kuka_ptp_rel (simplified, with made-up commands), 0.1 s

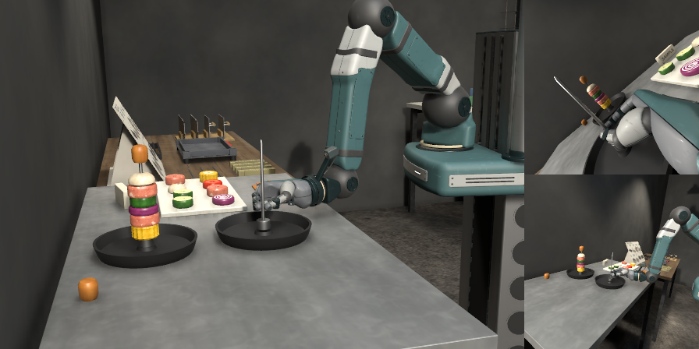R joints -35 46 126 -77 86, 523 371 908, 30 95 -10, 95 -30 0, 0, tips 16 38 124, 16 56 126, 6 44 63. Torso joints 569. Base. Camera 536 1433 1200, -1 -98 -21, -100 2 -3

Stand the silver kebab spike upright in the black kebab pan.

PTP_REL {A1 0.05, A2 0.03, A3 -0.01, A4 -0.02, A5 0.00}
GRIP(4.4)
SET_thumb({thumb_x 0.1, thumb_y -5.5, thumb_z 0.1})
SET_index({index_x -0.1, index_y 6.0, index_z -0.3})
SET_middle({middle_x 0.0, middle_y 0.3, middle_z 1.0})
